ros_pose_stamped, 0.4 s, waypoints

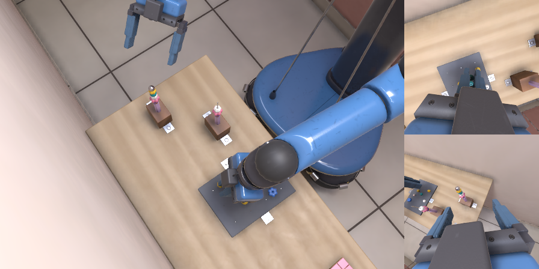R 588 -248 193, 62 30 -72, 43 -90 0, 94. L 649 73 73, 30 -21 -93, -58 -81 -1, 13. Base. Camera 795 181 1002, -19 -25 -95, -76 66 -2
right_pose: {position: {x: 0.5879, y: -0.2480, z: 0.1934}, orientation: {x: -0.906, y: -0.204, z: -0.362, w: 0.082}}
right_gripper: {position: 0.0940}
left_pose: {position: {x: 0.6489, y: 0.0727, z: 0.0733}, orientation: {x: 0.935, y: -0.303, z: 0.177, w: 0.054}}
left_gripper: {position: 0.0133}
base: {forward: 0.0000, left: 0.0000, turn_left: 0.000}

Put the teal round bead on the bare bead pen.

right_pose: {position: {x: 0.5874, y: -0.2485, z: 0.1936}, orientation: {x: -0.906, y: -0.203, z: -0.362, w: 0.082}}
left_pose: {position: {x: 0.5906, y: -0.0203, z: 0.1748}, orientation: {x: 0.934, y: -0.306, z: 0.174, w: 0.060}}
left_gripper: {position: 0.0000}
base: {forward: -0.0001, left: -0.0001, turn_left: 0.000}
